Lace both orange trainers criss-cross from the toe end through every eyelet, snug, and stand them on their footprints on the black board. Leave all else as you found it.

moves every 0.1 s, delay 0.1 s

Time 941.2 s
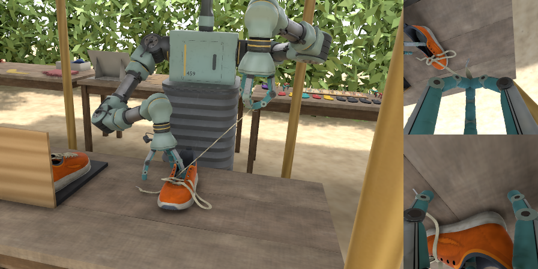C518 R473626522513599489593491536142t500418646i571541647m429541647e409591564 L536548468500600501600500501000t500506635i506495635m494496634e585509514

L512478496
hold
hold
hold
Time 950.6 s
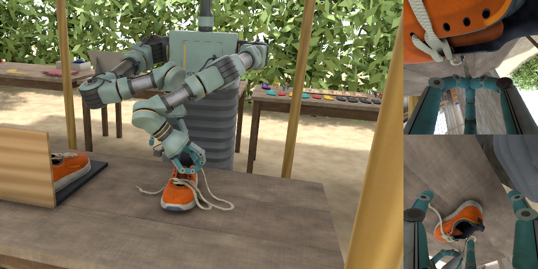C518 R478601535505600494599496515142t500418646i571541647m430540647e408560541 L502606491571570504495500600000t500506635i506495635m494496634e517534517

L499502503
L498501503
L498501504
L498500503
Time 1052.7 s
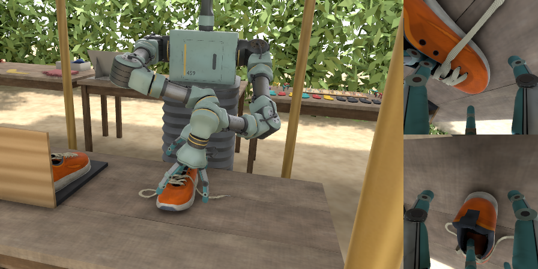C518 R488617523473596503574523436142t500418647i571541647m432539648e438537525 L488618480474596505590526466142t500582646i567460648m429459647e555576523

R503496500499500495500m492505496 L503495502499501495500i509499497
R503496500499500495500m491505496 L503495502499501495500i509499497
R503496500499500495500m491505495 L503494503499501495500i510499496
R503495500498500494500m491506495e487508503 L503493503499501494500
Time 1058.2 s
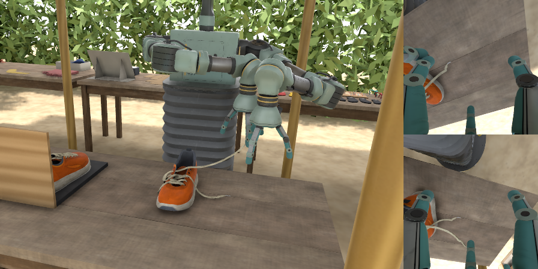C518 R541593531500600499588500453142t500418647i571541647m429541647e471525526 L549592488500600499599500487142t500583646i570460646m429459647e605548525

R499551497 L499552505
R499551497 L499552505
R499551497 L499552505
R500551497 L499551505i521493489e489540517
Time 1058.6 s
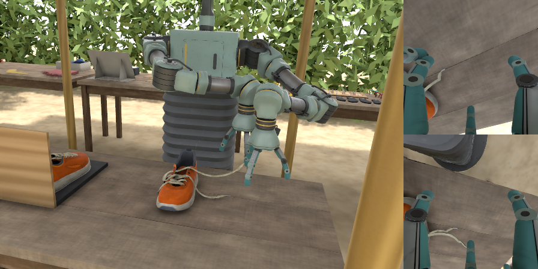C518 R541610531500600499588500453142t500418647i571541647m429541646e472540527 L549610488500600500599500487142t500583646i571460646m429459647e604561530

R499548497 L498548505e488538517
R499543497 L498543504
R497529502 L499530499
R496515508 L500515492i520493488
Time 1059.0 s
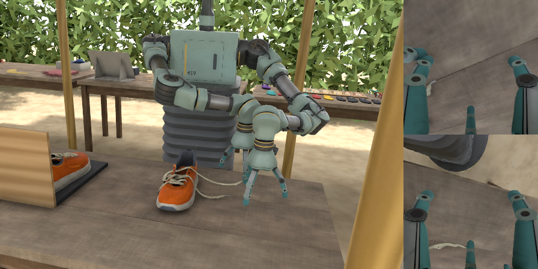C518 R541626531500600499588500453142t500418647i571541647m428541646e472552530 L550625488500600499599499487142t500583646i572459647m429459647e600573535

R495503515m483510490 L501503487
R495497518m486508492 L501497484i515495491
R496490515m492504495 L501491487i509497494
R498484510m499500499e498493497 L501484491i502500499
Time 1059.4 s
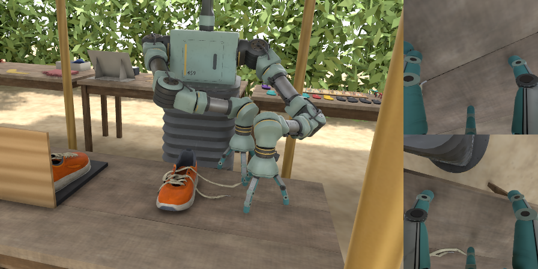C518 R540628536500600498588499453142t500418647i571541647m414550638e472555531 L550628483500600500599500486142t500583646i588453638m429459647e597575535

R499471505m510494506 L500471496i488504507
R499462503m514492508 L500461499i484506509
R499467501m512493507 L500466501i485505508
R499480502
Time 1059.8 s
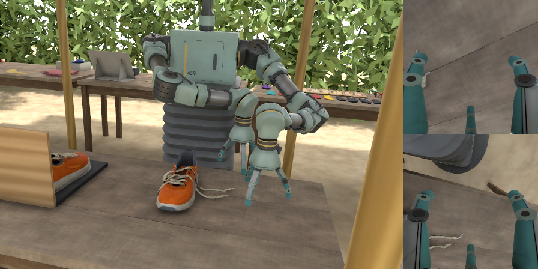C518 R540619537500600498588499453142t500418647i571541647m424544644e471550529 L550619481500600500599500486142t500583646i577457644m429459647e598571532

L499493502
hold
L499498501
Rm501500500
hold
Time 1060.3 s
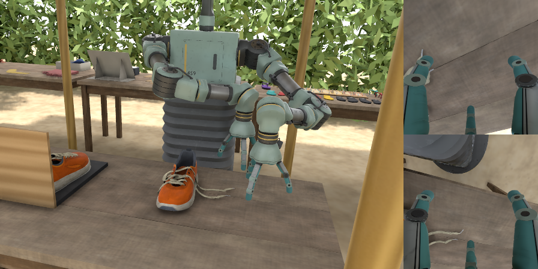C518 R540616538500600498588499453142t500418647i571541647m429541647e472546528 L550616481500600500599500486142t500582646i572459647m429459647e599567531

hold
L498497501
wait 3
R493482497 L492482503t500496500i497502500m503502500
R485466492500498499500 L486468505t500488500i489506500m510506500
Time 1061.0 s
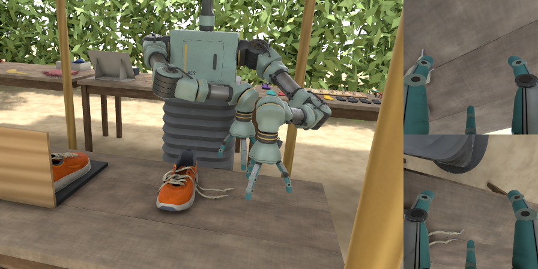C518 R540616538500600498588499453142t500418647i571541647m429541647e472546528 L550615481500600500599500485142t500582646i572459647m429459647e599567530

R468458484499492498500 L484468505500502500500t500488500i490506500m510506500
R452463481498485498500e448482488 L487482505500504500500t500490500i491505500m510505500
R441471478498479498500 L490496504500506500500t500493500i491505500m510505500e492504498
R436476477497477498500 L491501504500506500500t500495500i491506500m510505500
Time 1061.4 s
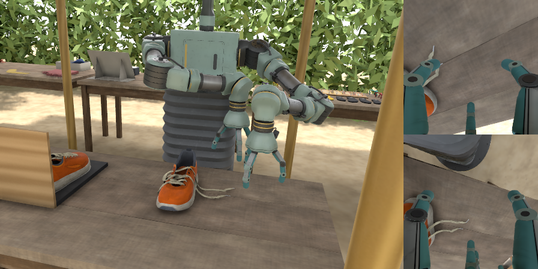C518 R531605533501600497591498459142t500418647i571541647m429541647e462538525 L546607482500600500599500484122t500569647i560465647m440466647e599561527

R435481476497476498500 L492503504500506500500t500495500i491505500m509506500
R434485476496476498500 L493502503500506500500t500494500i491505500m509506500
R434490476496476498500e425511513 L494502503500507500500t500493500i490505500m510506500
R433496476496476498500 L493502504500507500500t500492500i490506500m510505500
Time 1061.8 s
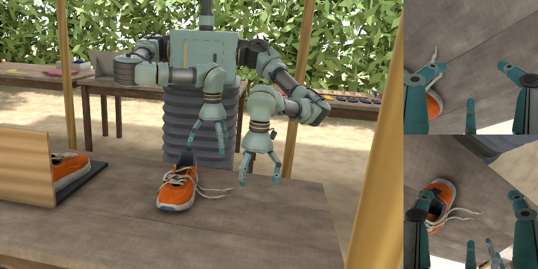C518 R510598525505600495599494486142t500418647i571541647m429541647e437536525 L543608483500600500597500477100t500562647i549471647m452472647e597563527

R432501476496477499500 L493502504500507500500t500491500i490506498m510506496
R432506475496477499500 L492502504500506500500t500491500i490506493m510506491
R434511476495477499500 L492502503500506500500t500492500i490506489m511506487
R438516477495477499500e446529536 L493502503500506500500t500490496i490506488m510506490
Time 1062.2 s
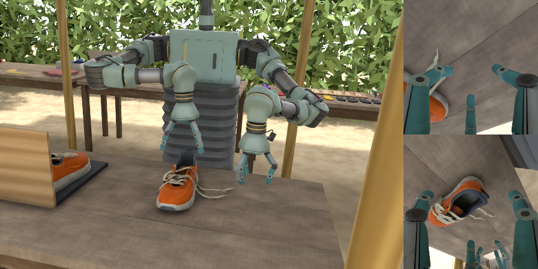C518 R487598517509599492599492514142t500418647i571541647m429541647e412542533 L541610484500600500595500469073t500551647i536479644m465480643e595565527

R457520485496484500500e466529528 L493502503500506500500t500488491i491506492m509505494
R479523492498491500500 L493502504500506500500t500488489i491505496m509505498
R497524498 L493502504500506500500t500487490i492505499m511506499
R504524500 L494502503500506500500t500490494i489506500m510506500
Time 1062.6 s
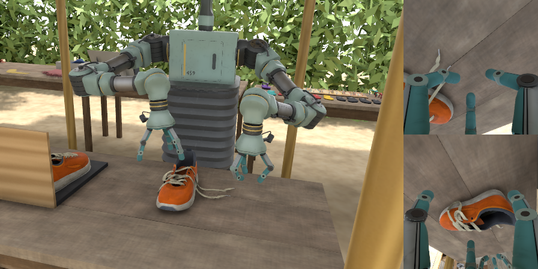C518 R470604511512599490594492534142t500418647i571541647m429541647e399551543 L539611485500600500593500462044t500536638i524486633m477487633e594566527

R504520501 L494502503500506500500t500493497i494503500m505503500
R502515501 L493502503500507500500t500495499i495503500m503502500
R500510501 L493502504500507500500t500496500i497502500m502501500
R500509501 L493502504499507500500t500496500
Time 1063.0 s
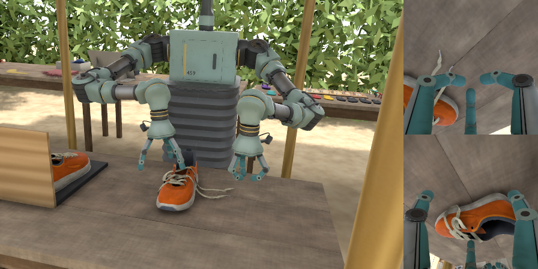C518 R472612511512599490593492535142t500418647i571541647m429541647e400556544 L537612486500600501590500456024t500526632i516491633m486492633e592567526

R500509502 L493502504499506500500t500494500
R500508502 L493502504500506500500t500494500
R501504506 L493502503500506500500t500495500
R501499510 L493502503500506500500t500499500i499501499m501501499
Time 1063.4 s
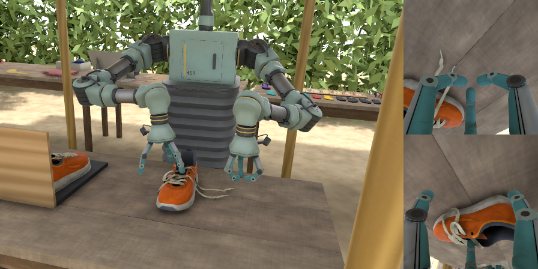C518 R472615511512599490593492535142t500418647i571541647m429541647e400559545 L534613487500600500586500449017t500519632i513492633m487492633e590569527

R502495514 L493503503500506500500t500498498i496502497m504502497
R502494516 L493502504500506500500t500499500i498501499m501501499
R502494516 L494502504500507500500t500497499i497502498m503502498
R502494516 L493502504500507500500t500499501i502499501m498499501e491508501
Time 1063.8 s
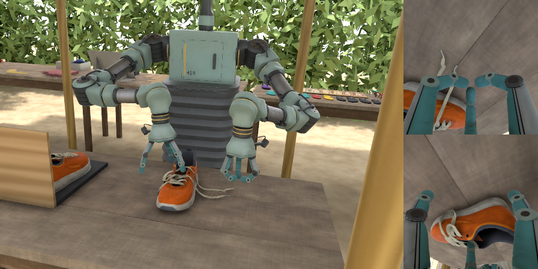C518 R472615514512599490593492535142t500418647i571541647m429541647e400559546 L532614488500600500582500443011t500516631i511494631m489494631e589570527

R502493515 L493502503500507500500
R502494514 L493503503500506500500m497498502
R500496506 L494502503500506500500i501499501
R498500498 L494502504499506500500
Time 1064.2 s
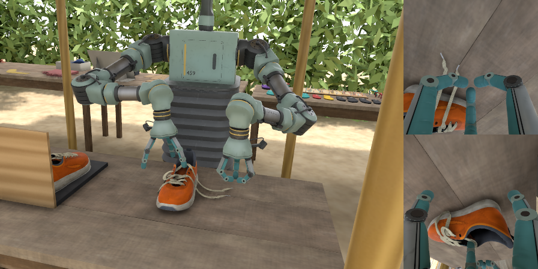C518 R473613519512599490593492535142t500418647i571541647m429541647e399558546 L530616488500600501577500436013t500515632i512493632m488493632e586572527

R497510495 L493502503499506500500
R498519497 L493502503500506500500
R499527500 L493502503500506500500
R500528501 L493502504500506500500
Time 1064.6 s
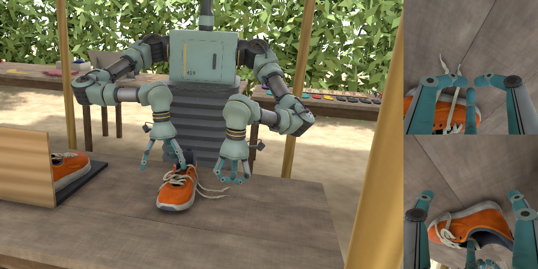C518 R472616518512599490593492535142t500418647i571541647m429541647e399559547 L527617489500600500572500431014t500515632i513493632m487492633e585574527

R500522501e504519508 L493502504500507500500
R500514500m500499500e503514506 L493503504500507500500
R500507500 L493503503500506500500
L493503503500506500500
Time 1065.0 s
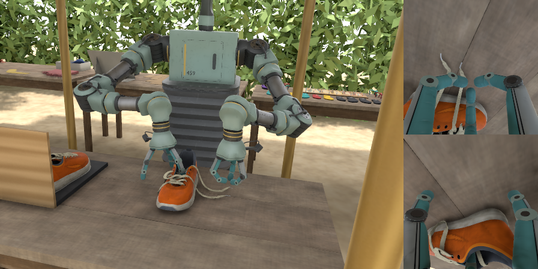C518 R472624519512599490593492535142t500418647i571541647m429542646e399565550 L525618490500600500567500426014t500515632i513493632m487492633e583575527

R500502501 L493502503500506500500
Rm499498501 L494502503500506500500
R500501501 L494502504500506500500
R500501501 L493502504500506500500
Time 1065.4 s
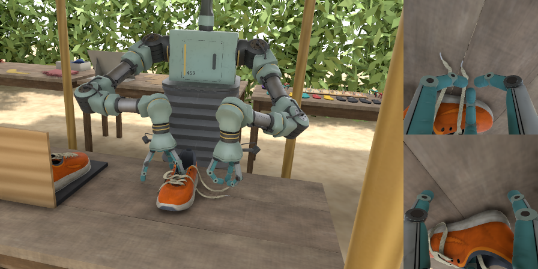C518 R472625518513599490593492535142t500418647i571541647m429542646e400567550 L523619491500600500561500421014t500515632i513493632m487492633e581576527

R500502501m500497500 L493502504500507500500
L493502503499506500500
L496501502499504500500
hold
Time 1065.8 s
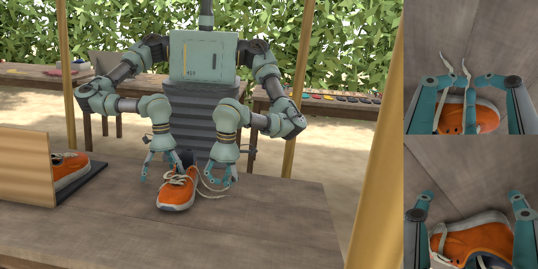C518 R472626519513599489593492535142t500418647i571541647m428541646e400567551 L520621492500600500555500417014t500515632i513493632m487492633e579577528

R500501500 L500499501500501500500
Rm501497501
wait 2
Rm501497502 L498499501500502500500
R500502501m502497502 L496500502500504500500
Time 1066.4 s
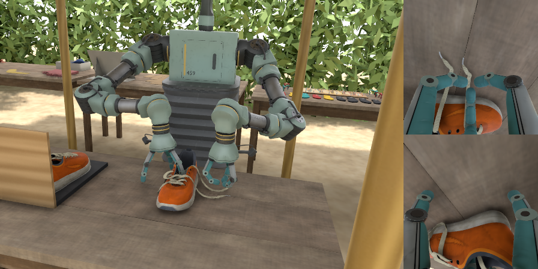C518 R472626518513599489593491535142t500418647i571541647m428541646e399567551 L520621492500600500554500416014t500515632i513493632m487492633e578578528

L496501502
hold
hold
hold
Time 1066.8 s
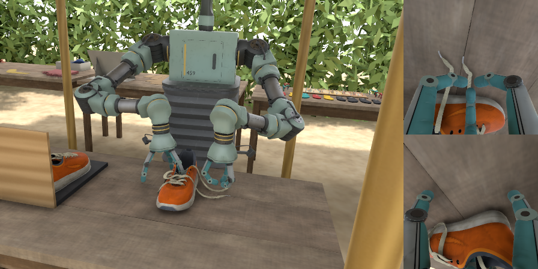C518 R472626518513598489593491535142t500418647i571541647m428541647e399567551 L519621493500600500551500414014t500515632i513493632m487492633e577578528

hold
hold
Rm502496501
L501499501
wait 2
Rm503496502 L498517505e492517511
L496533509500499500500e488528520
L496536510
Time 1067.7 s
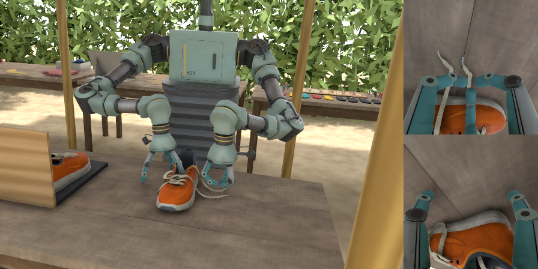C518 R472626518513598489593491535142t500418647i571541647m428541646e399567551 L519624493500600500550500414014t500515632i513493632m487492633e577579529

L499524505
L500512502
L500508500
L500505501
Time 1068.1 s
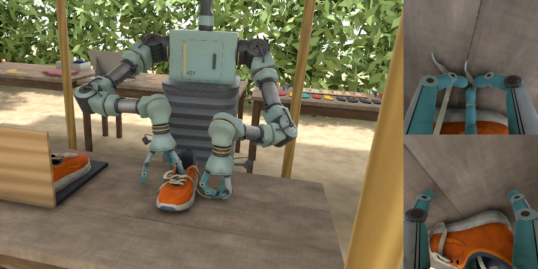C518 R472626518513598489593491535142t500418647i571541647m428541646e399567551 L518633495500600500551500414014t500515632i513493632m487492633e574587534

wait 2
Rm504496502
hold
Lt500496500i497502500m504502500
Lt500495500i496502500
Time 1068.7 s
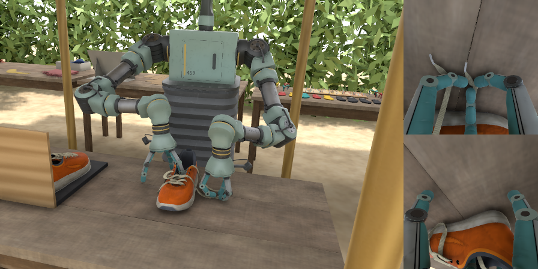C518 R472626518514598489593491535142t500418647i571541647m429541646e399567551 L518634495500600500551500414014t500515632i513493632m487492633e574588535

Lt500495500i496502500m505503500
Lt500495500i496502500m505503500
Lt500495500i496503500m505503500
Lt500495500i496503500m505503500
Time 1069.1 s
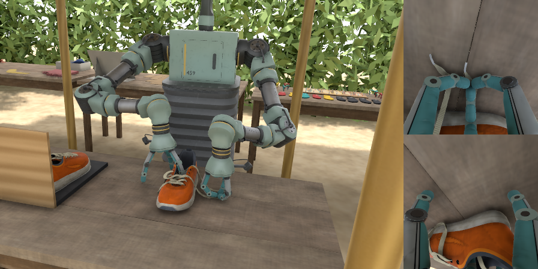C518 R472626518514598489593491535142t500418647i571541647m429541646e399567551 L518634495500600500551500414003t500509633i509495633m492495633e574588535

Lt500495500i495503500m505503499
Rm504496503 L500500501t500494499i495503499m506504499
Lt500499498i494504498m502501498
L501501501t500495497i495503496m505504496
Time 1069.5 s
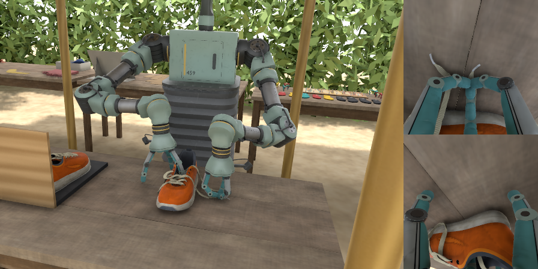C518 R472626518513598489593491535142t500418647i571541647m429541646e399567551 L518634495500600500551500414000t500507635i507496635m494496635e574587535

Lt500493495i492505493m508505493
L501500501t500492495i491505493m509506493
Lm509506493
R499502501
Rm504496502
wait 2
Rm504495502 L500486500500492500500
Rm504495501 L499471498500484500500
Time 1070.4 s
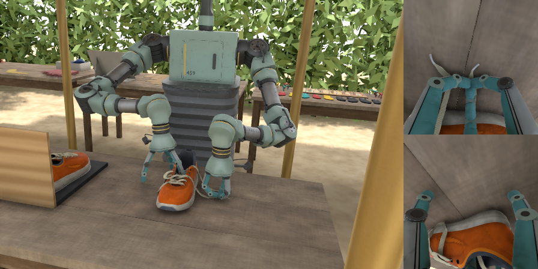C518 R472626518514598489593491535142t500418647i571541647m429541647e399567551 L518634495500600500551500414000t500507634i506496635m494496635e574587535

L496453491500477500500
L494444486500476500500
L491437481500475500500
L490433479500475500500e494444464
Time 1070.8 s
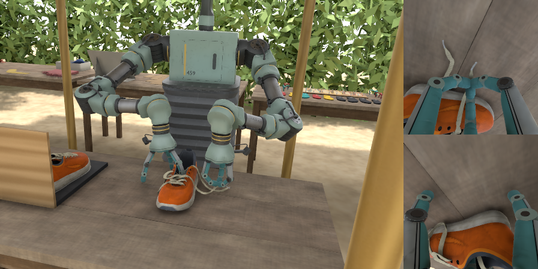C518 R472626518513598489593491535142t500418647i571541647m429541646e399567551 L517619492500600500571500429000t500507634i506496635m494496635e576578528

L490431478500475500500e491442467
Rm504495503 L491431478500476501500
L497432479500476500500
L505433481500476500500
